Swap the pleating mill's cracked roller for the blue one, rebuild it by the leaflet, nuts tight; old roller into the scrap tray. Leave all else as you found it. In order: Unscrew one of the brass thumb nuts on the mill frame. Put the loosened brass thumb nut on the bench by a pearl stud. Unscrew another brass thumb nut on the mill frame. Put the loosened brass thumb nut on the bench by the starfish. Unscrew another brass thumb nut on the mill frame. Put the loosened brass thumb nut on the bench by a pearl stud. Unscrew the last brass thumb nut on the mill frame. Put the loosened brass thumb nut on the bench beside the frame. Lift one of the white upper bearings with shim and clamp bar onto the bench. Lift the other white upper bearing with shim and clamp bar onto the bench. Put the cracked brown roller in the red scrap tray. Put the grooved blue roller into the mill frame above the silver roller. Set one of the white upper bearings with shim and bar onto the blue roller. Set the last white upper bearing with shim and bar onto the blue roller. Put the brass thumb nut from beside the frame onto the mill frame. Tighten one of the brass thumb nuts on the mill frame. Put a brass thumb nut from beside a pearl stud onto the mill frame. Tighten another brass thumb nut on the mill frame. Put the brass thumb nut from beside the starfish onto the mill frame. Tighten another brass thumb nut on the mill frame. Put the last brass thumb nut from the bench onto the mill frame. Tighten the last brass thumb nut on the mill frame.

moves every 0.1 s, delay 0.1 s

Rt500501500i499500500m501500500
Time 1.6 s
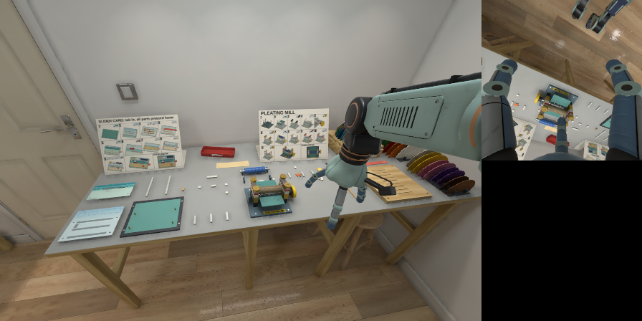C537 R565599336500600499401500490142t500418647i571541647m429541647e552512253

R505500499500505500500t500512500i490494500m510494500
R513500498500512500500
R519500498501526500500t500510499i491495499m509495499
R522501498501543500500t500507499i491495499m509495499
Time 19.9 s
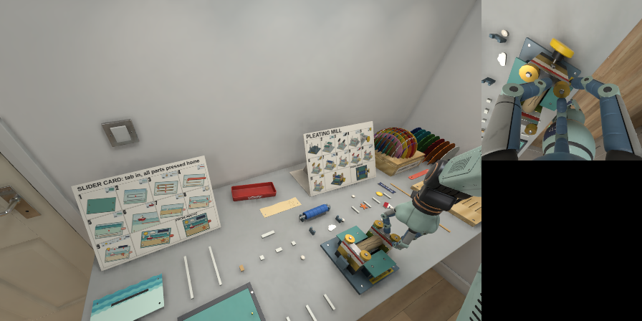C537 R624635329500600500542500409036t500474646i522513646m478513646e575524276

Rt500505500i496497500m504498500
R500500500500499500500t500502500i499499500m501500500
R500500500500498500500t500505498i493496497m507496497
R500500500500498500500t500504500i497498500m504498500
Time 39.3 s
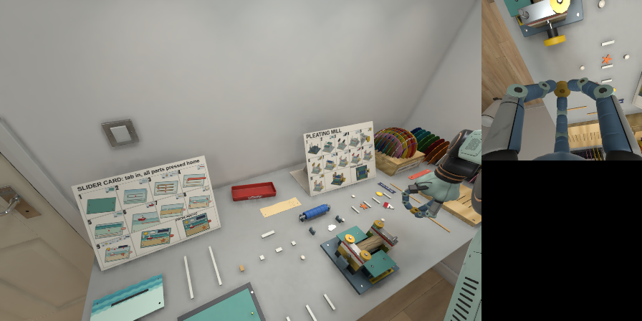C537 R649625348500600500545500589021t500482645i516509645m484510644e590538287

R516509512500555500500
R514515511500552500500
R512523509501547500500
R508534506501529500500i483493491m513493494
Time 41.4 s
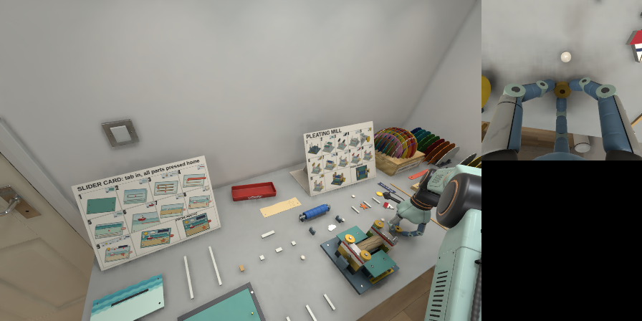C537 R657663354500600500599500513029t500478645i519512645m480511645e603561299

Rt500497501i503501501m498502501
R501496500t500497501i503501501m497502501
R501488500t500497501i503501500
R500476500
R499463500
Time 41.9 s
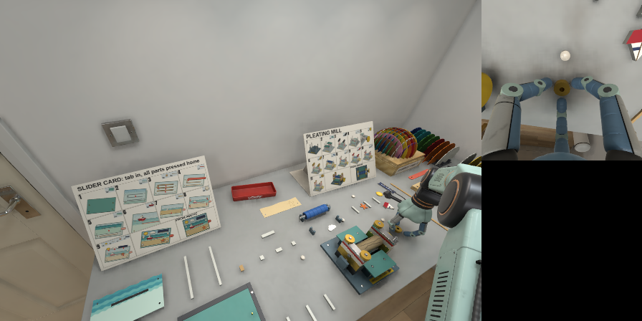C537 R657661354500600500599500513037t500474646i523514646m477513646e603560298

R500454500
R500449500
R496449498500506501500
R490453496500517501500
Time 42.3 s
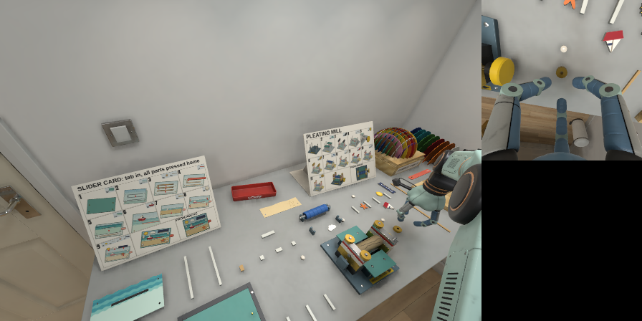C537 R657642355501600500599499513039t500473646i524514646m476514646e600552295

R481462494500530500500
R471475491500544500500
R464488489500552501500
R462496488500555501500
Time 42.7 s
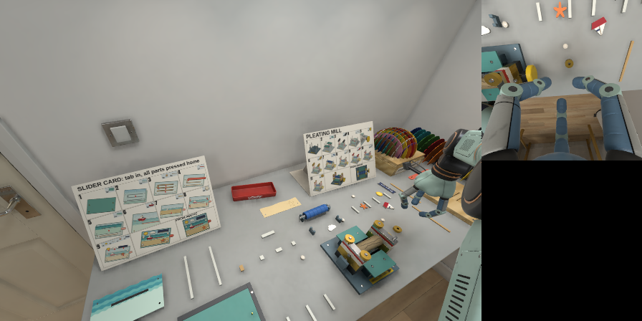C537 R647625351501600501592500461039t500473646i524514646m476514646e589538288

R461499487500556501500
R460500487500556501500
R461502488500555501500
R462505488500554501500
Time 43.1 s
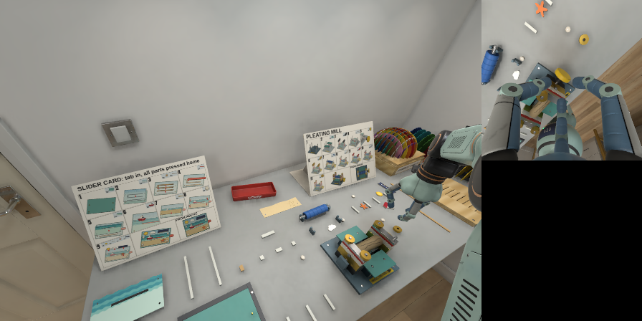C537 R630625346501600501534500406039t500473646i524514646m476514646e578528282

R468511490500544501500
R480518494500526501500
R491521497500512501500
R498520499
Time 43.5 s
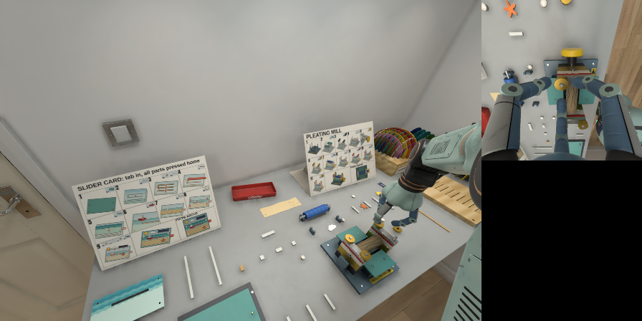C537 R619631342500600500481501402039t500473646i524514646m476514646e574526280

R500514500
hold
hold
hold
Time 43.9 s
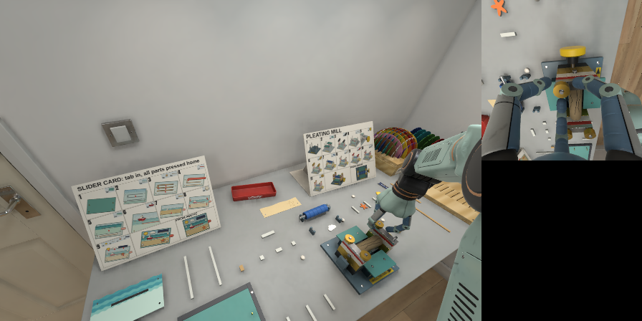C537 R618635342500600500479500402039t500473646i524514646m476514646e575527282

R500500500
Rt500505500i496497500m505497500
Rt500511500i491494500m510494500
R500500500499500500500i491494500m509495500
Rt500503499i496498499m504498498
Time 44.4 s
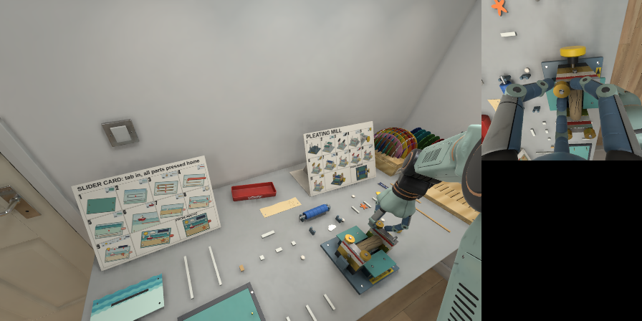C537 R618635342500600500479500402026t500480647i519511646m482510647e575527282

R500500500500499500500t500508496i491495495m511494494
R500500500500492500500t500513493i485492491m517490490
R500499500500485500500t500512494i486492492m516491491
R500499500500482500500
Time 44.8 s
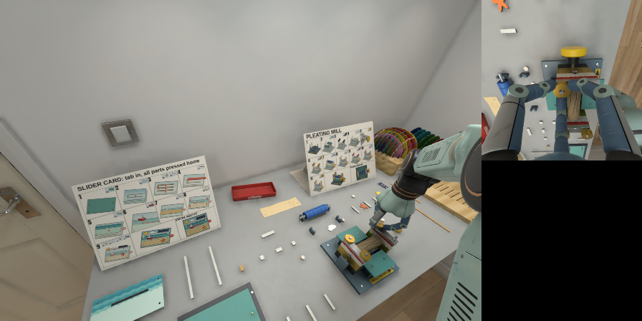C537 R618636342500600500487500401022t500481646i516510645m483508646e575527282

R500499500500482500500i487490492m518493490
R500499500500482500500t500513494i485488491m521492489
R500499500500483500500t500515492i484485489m523492487
R500499500500485500500t500516492i484483488m525492486
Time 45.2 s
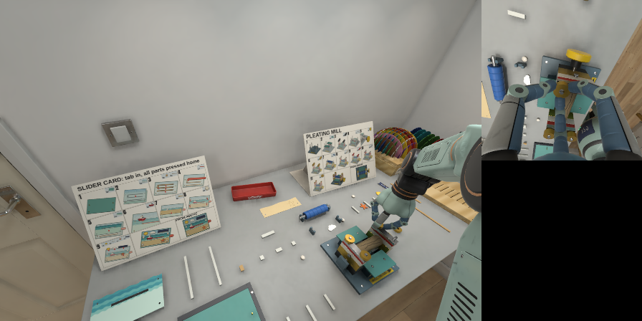C537 R618636342500600500514500401021t500482645i514512645m482507646e575527282

R500499500500486500500m525493486
R500499500500486500500i487481489
R500499500500487500500
R499499500500489500500i489478489m525495487
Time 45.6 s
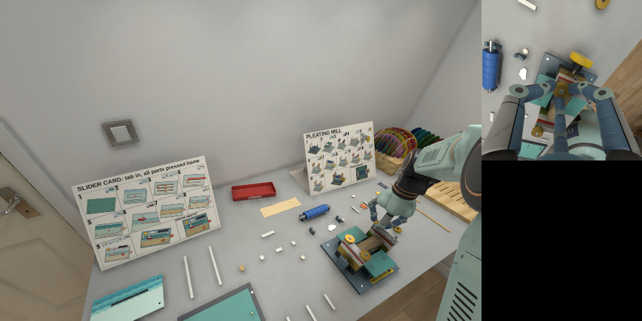C537 R618636342500600500534500406021t500482645i512514645m482506645e575528282

R499499500500490500500
R500499500500490499500i489477489m526496487
R500499500500490499500
R500499500500493500500i489477488
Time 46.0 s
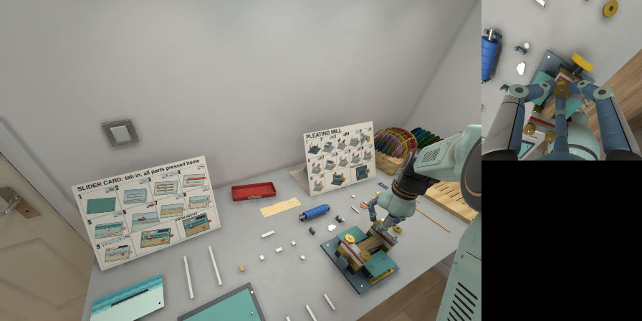C537 R618636342500600500547500412020t500481645i513512645m484508645e575527282

hold
Rt499517491i483482486m518489488
Ri481484486m514487489
R502499502500498500500t500515492i482486488m511487491
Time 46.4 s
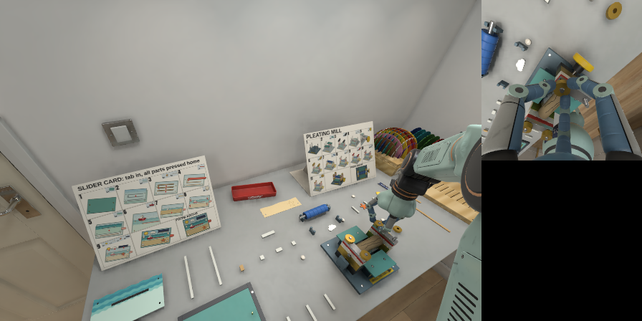C537 R618635342500600500550500414020t500481646i519507646m490512644e575527282

R502499502500489500500t500513494i486488491m508489494
R501499502501477500500t500511495i488489492m506490495
R501499502501463500500t500510495i490490493m505491496
R501499502500454499500t500509496i491490494m505492496
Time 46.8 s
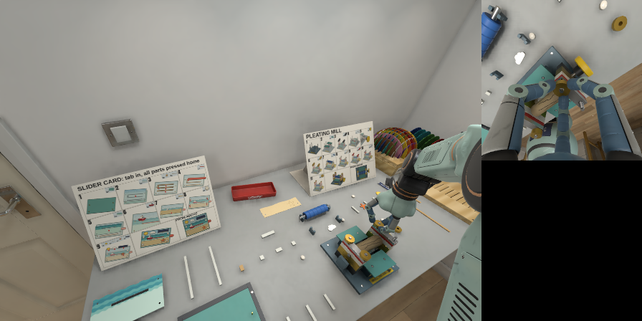C537 R618635342500600500570500428021t500481646i517508645m487511645e575527282

R500500502500449499500i493490495m505493497
R500500502500448500500t500509496m504494497
R499499501500448500500i494490495
R499500501500448500500i495491496
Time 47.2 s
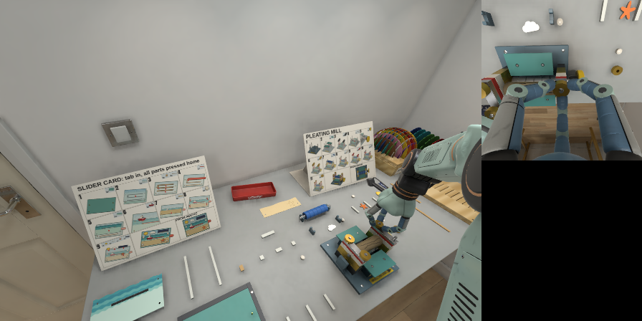C537 R618635342500600500600500505021t500480646i517509645m486510645e575527282

R499500501500448500500m504494498
R499500501499449500500
R499500500499448500500t500508497i495492496m503494498
R499500500500447500500
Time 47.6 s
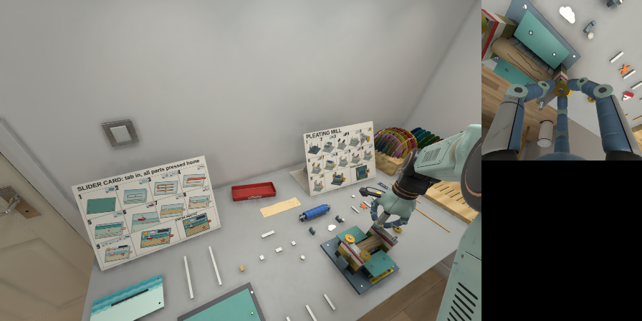C537 R619635342500600500574500567022t500480646i517509645m485510646e575527282

R499500500500448500500
R499500499500448500500t500509496
R499500499500448500500
R499500499500449500500
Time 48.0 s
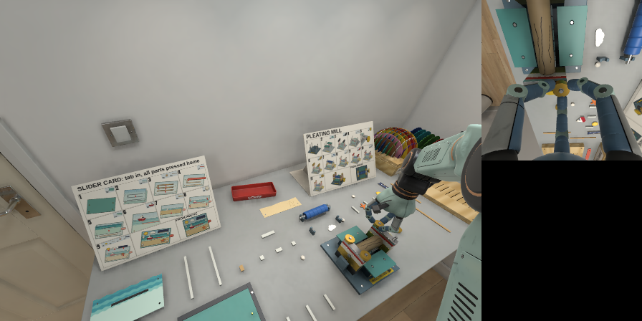C537 R618635342500600500506500600022t500480646i517509645m485509646e575527282

R499500499499448500500
R500500499499448499500
R500500499500448499500m502494497
R500500498500448500500
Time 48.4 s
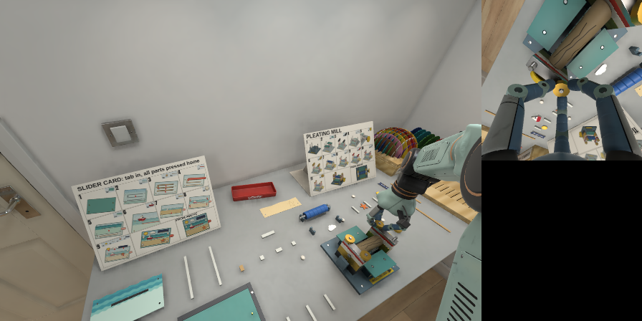C537 R618635342500600500427500569022t500480646i517509645m485509645e575527282

R501500499499448500500
R501500499499449500500
R501500499500448500500
R501500499500449500500
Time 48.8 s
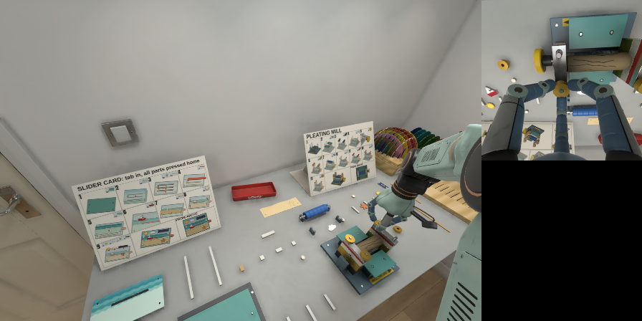C537 R618635342500600500400500498022t500480646i517509645m484509645e575527282

R501500500500449499500
R501500500500452499500
R501500500500469500500
hold
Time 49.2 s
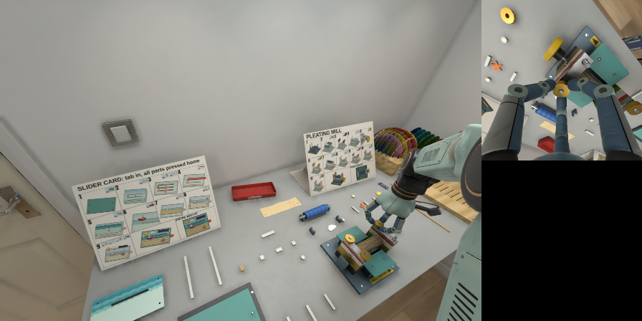C537 R618635342500600500421500438022t500480646i516509645m484509645e575527282

hold
hold
R501500501500501500500t500505498i498496498m501497499
R501499501500503500500t500501500i499500500m501500500
R501499500500506500500t500498500i502501500m498501500
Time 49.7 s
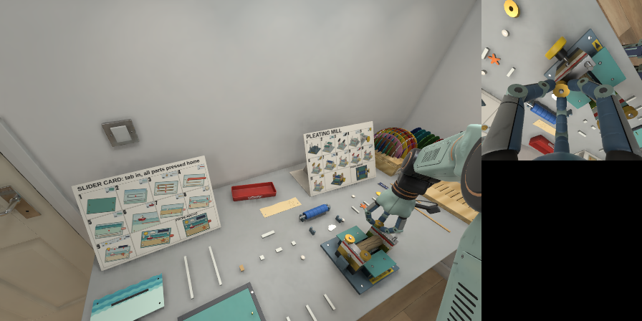C537 R618635342500600500422500438023t500480646i517510645m484509645e575527282

R501499500500511500500t500496500i504501500m496502500
R501499500500527500500t500495500i504501500
R500500500500544500500
R500500500500551500500m498501500
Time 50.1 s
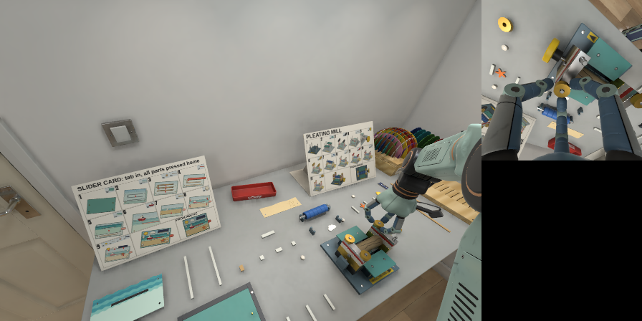C537 R618635342500600500407500464031t500476646i520511645m480511645e575527282

R500500500500552500500t500498501i502501501m497501501
R500500500500552500500i502502501m497502501
R500500500500553500500i502502501
R500500500501552500500t500499500
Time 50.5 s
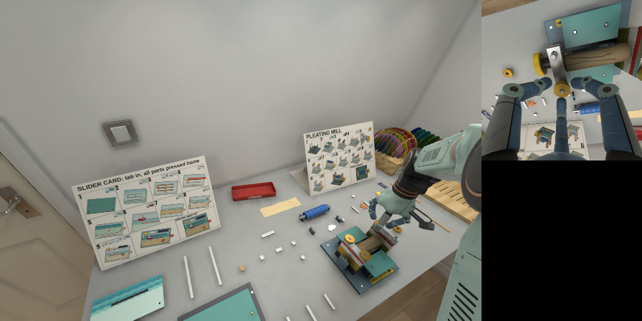C537 R618635342500600500409500541036t500473647i522513646m477513646e575527282

R500500500501552500500
R500500500500552501500i501500500
R500500500500553501500
R500501500500553500500
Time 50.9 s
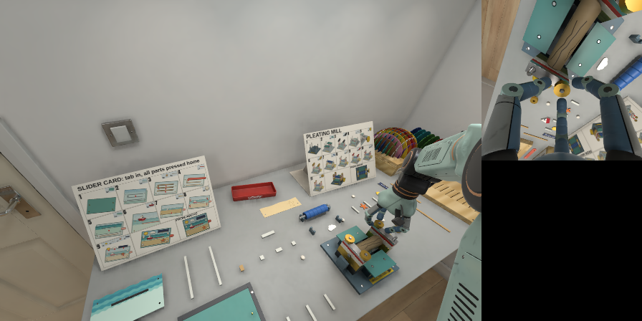C537 R618635342500600500474500597038t500473647i523514647m477513646e575527282

R500500500500552500500
R500500500500553500500
R500500500501553500500
R500500500501552500500
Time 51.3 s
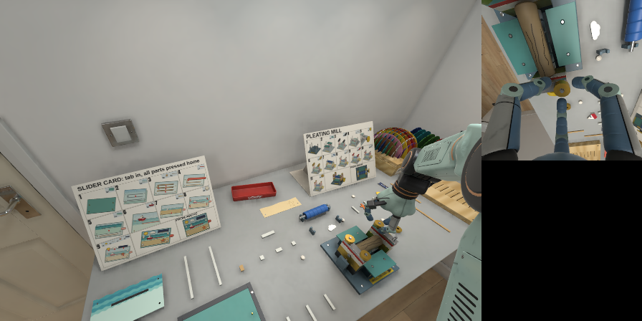C537 R618635342500600500542500591038t500473647i524514647m477513646e575527282

R500500500500553501500
R500500500500553501500
R500500500500552500500
R500500500500552500500
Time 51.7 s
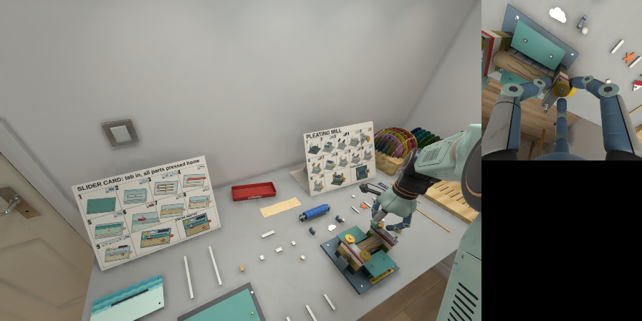C537 R618635342500600500597500525038t500473647i524514647m477513646e575527282

R500500500501553500500
R500500500501553500500
R500500500500553500500
R500500500500552500500
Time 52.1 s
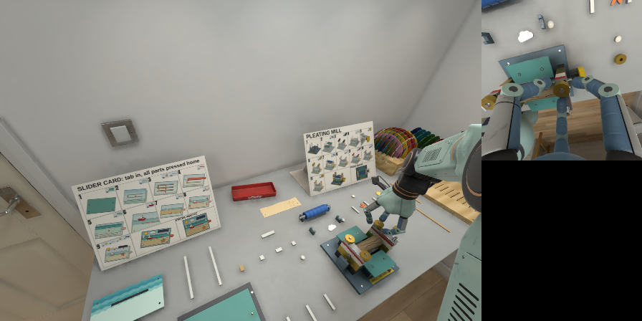C537 R618635342500600500590500457038t500473647i524514646m477513646e575527281

R500500500500549500500
R500500500500530500500
R500500500500511500500
hold
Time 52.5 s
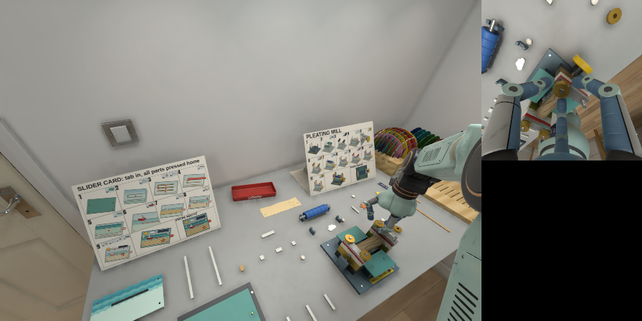C537 R618635342500600500553500415038t500473647i524514646m477513646e575527282

R500500500500500500500
Rt500506500i495497500m504498500
Rt500503500i498499500m501499500
Rt500507498i492495497m507496498
R500500500500499500500t500505500i496498500m503498500
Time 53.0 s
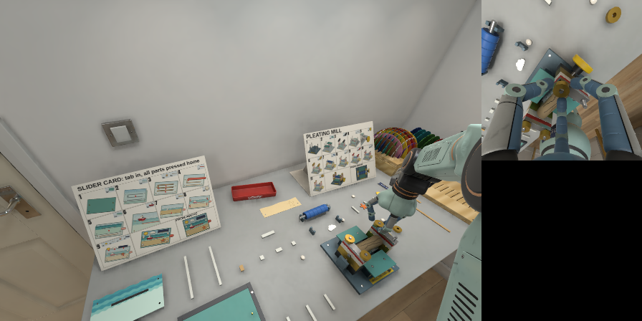C537 R618635342500600500553500415031t500477646i520511646m479512646e575527282

R500500500500498500500m503498501
R500500500500495500500t500498500i498499501m502499501
R500500500500490500500t500498500i497498501m504498501
R500500500500481500500t500504499i497498499m503498499
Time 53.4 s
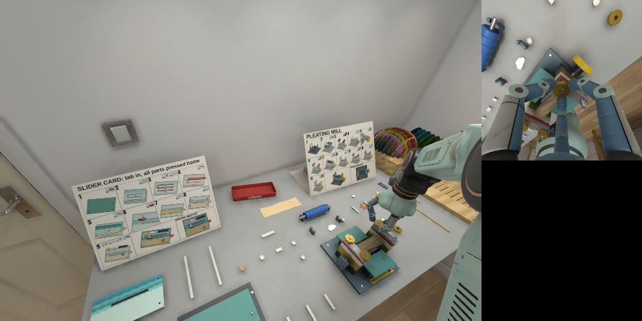C537 R618635342500600500558500418025t500479646i517510647m482510647e575527282

R500500500500471500500t500511497i490494495m510494495
R499500500500459500500t500516494i484490490m517491490
R499500500500450500500t500516493i483488489m518490489
R500500500500446500500
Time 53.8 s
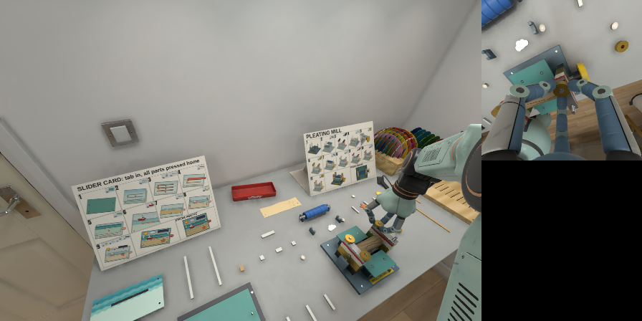C537 R618635342500600500590500456021t500481646i515511646m484510646e575527281

R500500500500445500500
R500500500500446500500
R500500500500446499500
R500500500500445499500
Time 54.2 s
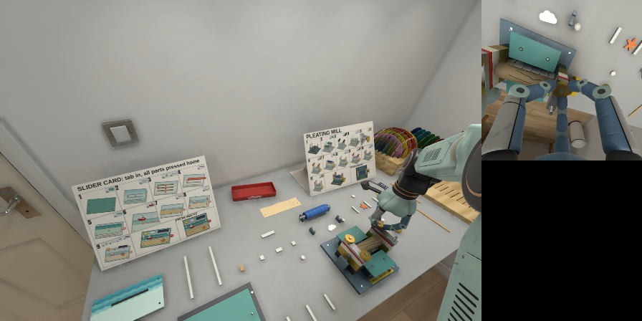C537 R618635342500600500594500535021t500482646i515511646m485510646e575527282

R500500500500445500500
R500500500499445500500
R500500500500446499500
R500500500500445499500
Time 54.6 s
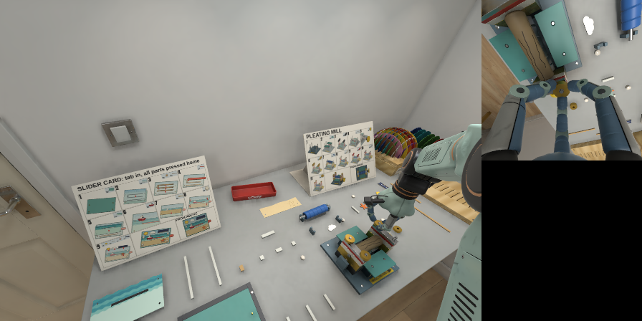C537 R618635342500600500538500592021t500482646i515511646m485510646e575527282

R500500500500445499500
R500500500500446500500
R501500500500445500500
R501500500500445499500
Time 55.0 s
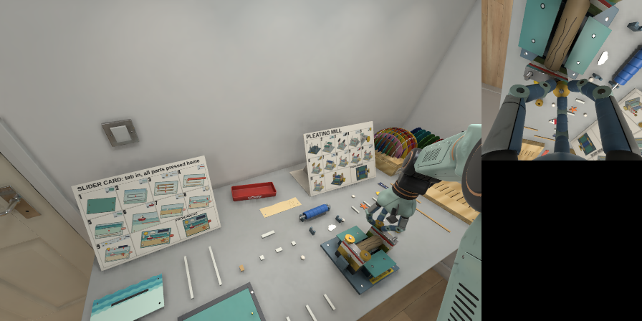C537 R618635342499600500449500586021t500482646i515511646m485510646e575527282

R500500500500445499500t500515493m516490491
R500500500500446500500
R501500500500445500500
R501500500500446499500
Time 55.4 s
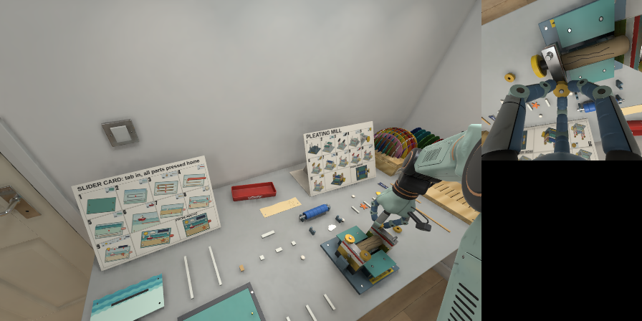C537 R618635342499600500405499532021t500482646i515511646m485510646e575527282

R500500500500445499500
R500500500500445500500
R500500500500449500500
R500500500500469499500
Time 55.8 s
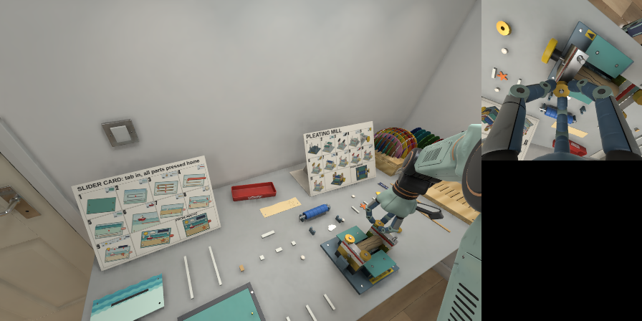C537 R618635342500600500412500453021t500482646i515511646m485510646e575527281

R500500500500489500500
R500500500500498500500t500513493i488488492m513491492
Rt500511495i490490494m510493495
Rt500508496i493492496m508495496
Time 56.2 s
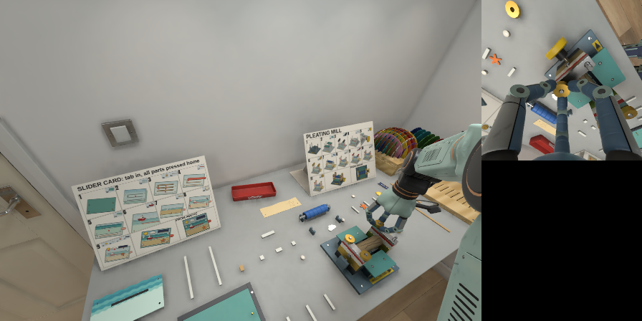C537 R618635342500600500422500437021t500482646i515511646m484510646e575527281

R500500501500501500500t500503499i497498499m503498499
R500500501500503500500t500499500i500501500m499500500
R500500500500506500500t500497500i502502500m497501500
R500500500500511500500t500495500i504502500m496502500
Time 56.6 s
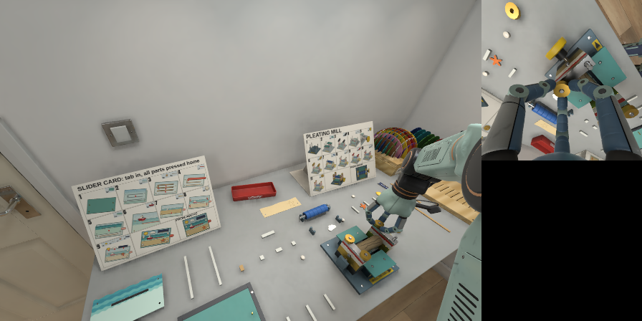C537 R618635342500600500420500440024t500480647i517512647m483511647e575527281

R500500500500527501500t500494500i506502500m494502500
R500500500500544501500t500496500i504501500m496502500
R500500500500552500500i503500500
R500500500500553500500m499500500
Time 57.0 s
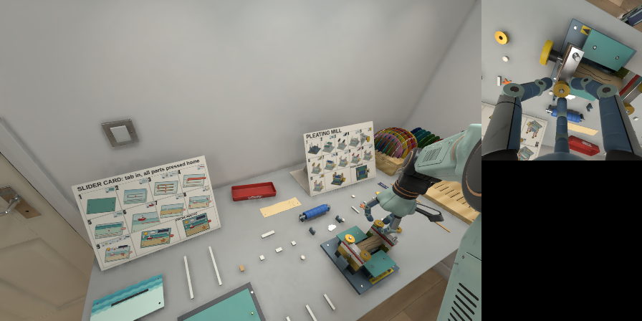C537 R618635342500600500401500483035t500474646i521513647m478513646e575527281

R500500500500554500500
R500500500500554500500
R500500500500553500500
R500500500501553501500
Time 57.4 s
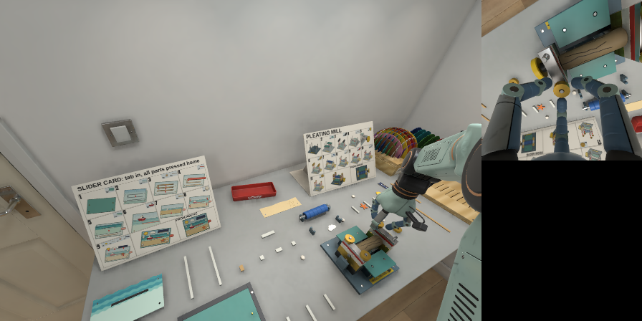C537 R618635342500600500420500560036t500474646i522513647m478513646e575527281

R500500500501554501500
R500500500500554500500
R500500500500554500500
R500500501500554501500
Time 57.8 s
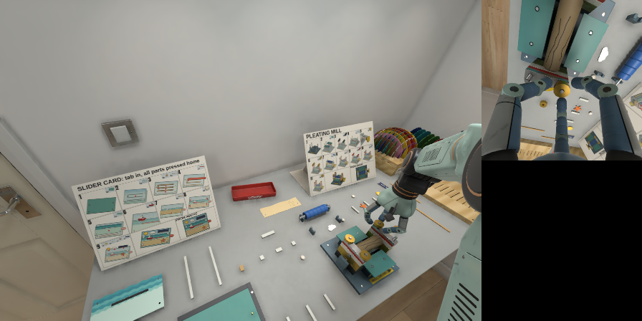C537 R618635342500600500487500599036t500474646i522513647m478513646e575527281

R500500500500553501500
R501500500500553500500
R500500500500553500500
R500500500501554500500
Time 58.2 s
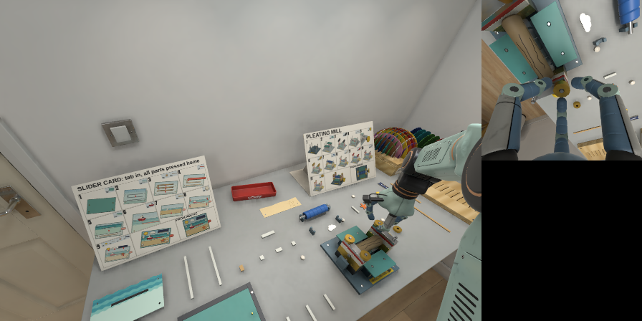C537 R618635342500600500570500572036t500474646i522513647m478513646e575527282

R500500500501554500500
R500499500500554501500
R500500500500553501500
R500500500500554500500
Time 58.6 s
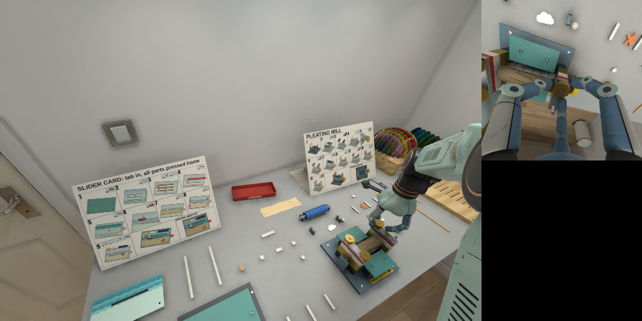C537 R618635342500600500600500509036t500474646i522513647m478513646e575527282

R500500500500553500500
R500500500500553500500
R500500500500554500500
R500500500501551500500
